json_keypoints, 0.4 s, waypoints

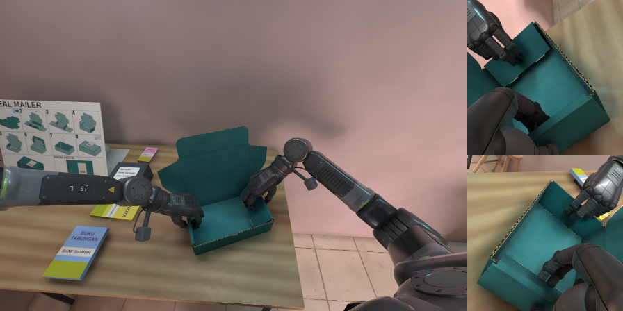R 395 -241 51, 0 0 -100, 2 100 0, 33, tips 16 29 124, 24 77 125, 6 78 126, -10 40 66, -21 39 60. L 402 -7 44, 1 0 -100, 4 100 0, 4, tips 15 -39 124, 24 -59 125, 6 -59 124, -10 -44 56, -22 -42 51. Base. Camera 76 -29 612, 69 -25 -68, -34 -94 0
{"right": {"points": [395.1, -240.9, 171.3, 394.4, -267.2, 51.3, 395.6, -214.0, 51.4], "thumb": [15.6, 29.3, 124.2], "index": [23.6, 77.0, 125.1], "middle": [6.1, 77.9, 125.7], "ring": [-10.1, 40.0, 66.2], "little": [-21.4, 39.2, 59.7]}, "left": {"points": [401.4, -7.3, 163.5, 402.9, 4.9, 43.5, 402.0, -19.3, 43.5], "thumb": [15.2, -39.4, 124.1], "index": [23.6, -58.7, 124.5], "middle": [5.8, -58.5, 124.0], "ring": [-10.1, -44.1, 56.4], "little": [-22.1, -42.1, 50.5]}, "base": [0.0, 0.0, 0.000]}

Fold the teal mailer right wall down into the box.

{"right": {"points": [395.3, -245.4, 168.5, 394.4, -270.4, 48.5, 395.6, -220.4, 48.5], "thumb": [15.4, 31.8, 124.2], "index": [23.6, 77.1, 126.1], "middle": [6.0, 77.2, 125.9], "ring": [-10.2, 40.1, 65.4], "little": [-20.7, 38.7, 59.8]}, "left": {"points": [399.9, -6.8, 155.1, 400.0, 3.3, 35.1, 399.2, -16.7, 35.1], "thumb": [17.2, -57.8, 117.0], "index": [22.7, -53.8, 122.6], "middle": [5.3, -52.9, 121.6], "ring": [-10.0, -43.8, 56.9], "little": [-21.5, -41.8, 51.0]}}
